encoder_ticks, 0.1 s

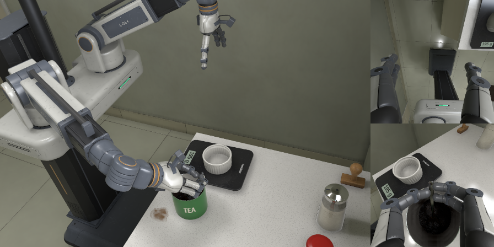R joints 23 86 83 52 -78 7, 623 -205 100, 45 64 -62, 80 -60 -4, 3, tips 0 -12 130, 12 8 131, -12 7 131. L joints 4 114 73 0 -113 86, 503 203 244, 1 0 -100, 0 -100 0, 126, tips 0 75 145, 12 -74 147, -12 -74 147. Torso joints 692. Camera 945 -734 827, -41 64 -65, 89 44 -13
2305,3021,83,2636,1166,2132,3,0,-12,130,12,8,131,-12,7,131,2095,3341,73,2047,759,3025,126,0,75,145,12,-74,147,-12,-74,147,692

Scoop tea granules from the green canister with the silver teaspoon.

2298,3031,84,2597,1158,2156,0,0,-8,128,12,6,130,-12,6,130,2095,3341,73,2047,759,3025,126,0,75,145,12,-74,147,-12,-74,147,692
